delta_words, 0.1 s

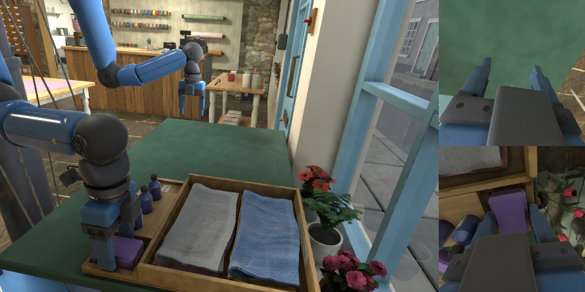R -169 376 355, 0 100 0, -17 0 -99, 59. L -94 292 981, 0 100 0, -98 0 17, 69. Base. Camera 1189, 2 40 91, 100 -6 0

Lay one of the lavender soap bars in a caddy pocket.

R away 1 tipaway 0 open 10 L away 1 B500500500
